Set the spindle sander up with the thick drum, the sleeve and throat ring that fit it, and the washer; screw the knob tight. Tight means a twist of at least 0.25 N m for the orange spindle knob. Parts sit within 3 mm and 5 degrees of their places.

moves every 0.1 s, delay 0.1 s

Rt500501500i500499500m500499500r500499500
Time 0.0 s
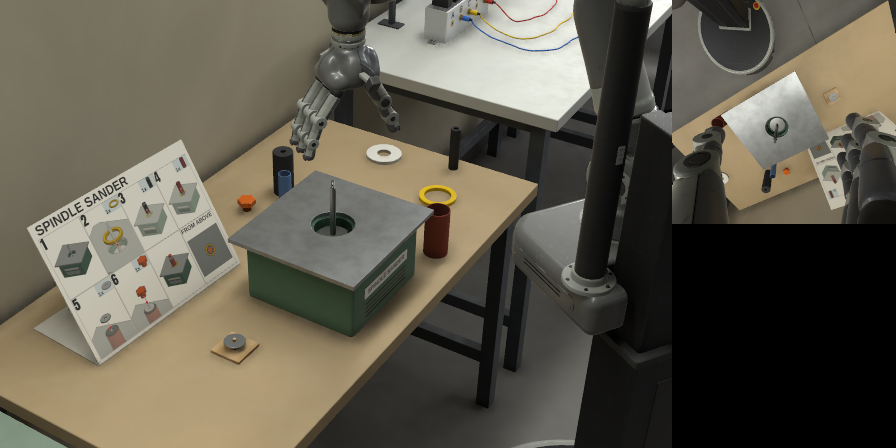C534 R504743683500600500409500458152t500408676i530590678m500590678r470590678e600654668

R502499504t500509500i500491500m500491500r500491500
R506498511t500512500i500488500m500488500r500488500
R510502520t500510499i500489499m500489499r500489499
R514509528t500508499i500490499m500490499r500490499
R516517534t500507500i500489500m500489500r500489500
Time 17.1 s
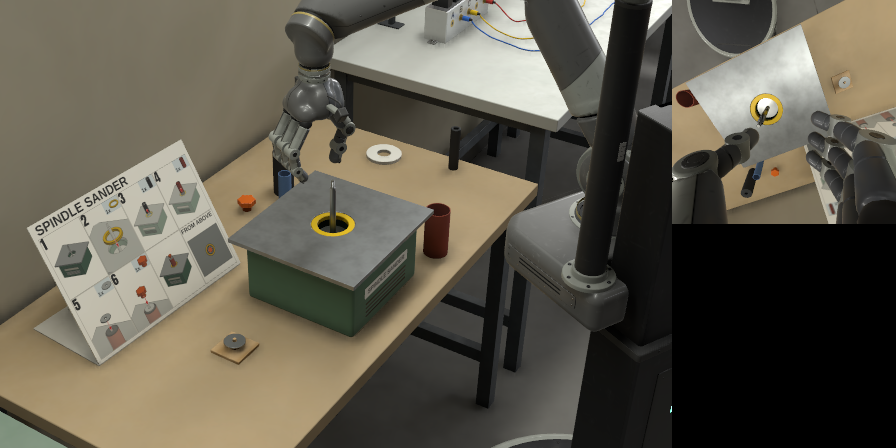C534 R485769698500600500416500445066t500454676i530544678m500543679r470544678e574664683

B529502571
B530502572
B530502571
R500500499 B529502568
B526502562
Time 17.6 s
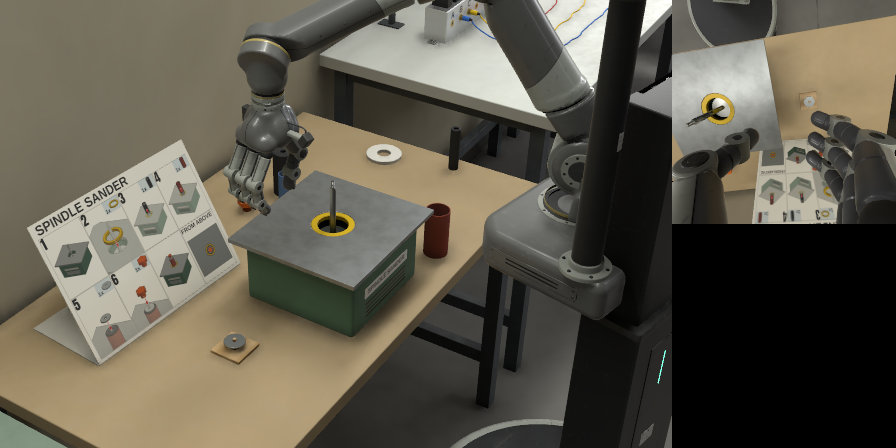C534 R466769669500600500435500424066t500454676i530544678m500543679r470544678e555664679

R500500500 B522501553
B518501542
R501499502 B513501532
B508500520
R501500501
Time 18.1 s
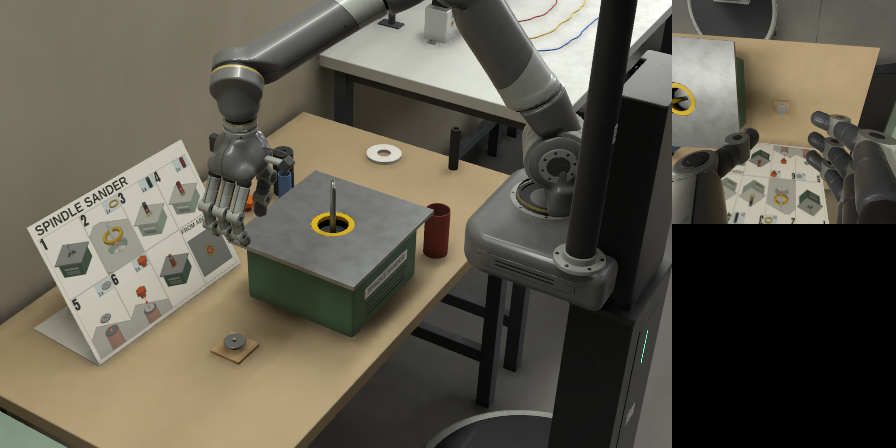C534 R458769649500600500448500414066t500454676i530544678m500543679r470544678e546664675

hold
hold
hold
hold
Rt500496502i500507501m500504501r500507501
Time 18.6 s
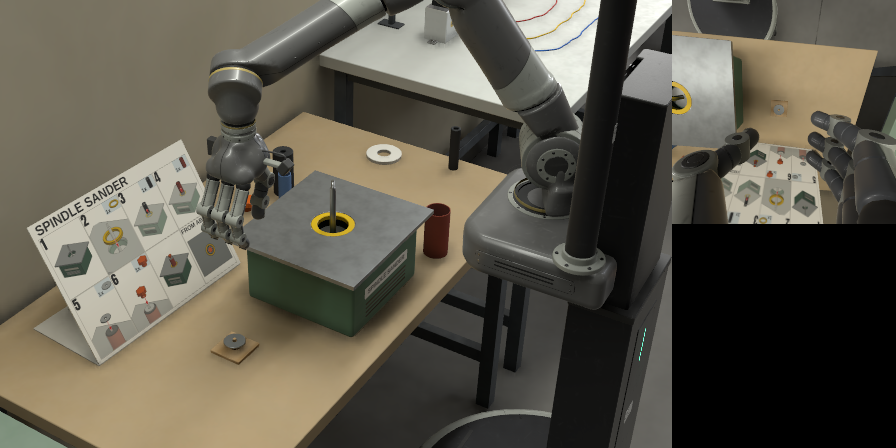C534 R458769648500600500449500414066t500454676i530544678m500543679r470544678e546664675

Rt500483505i500528502m500517503r500529502
Rt500470504i500554495m500530502r500554495
Rt500462499i500563483m500538499r500563483
Rt500468496m500530497r500543483
Rt500481496i500523487r500522487
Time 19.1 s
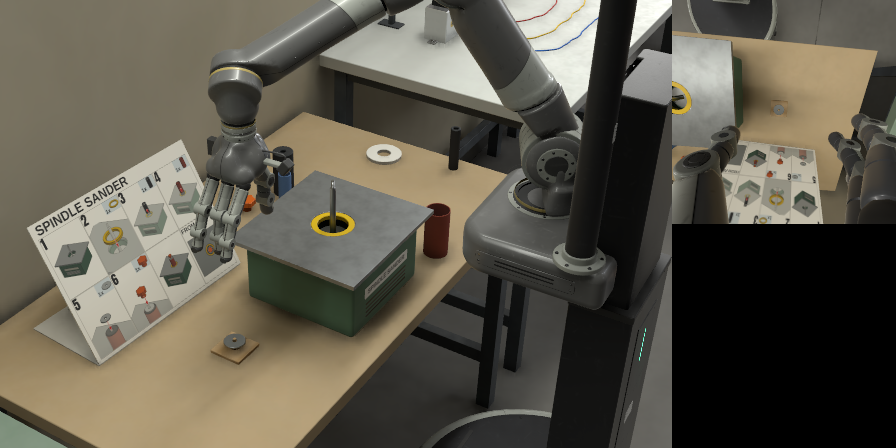C534 R458769648500600500449500414145t500416679i530610667m500584680r470611667e546664675

Rt500491497i500512491m500507498r500513489
Ri500509493m500502499
Rt500500499m500499499r500506495
R501497506500501500500t500509499m500490499
R501493514t500511500m500489500
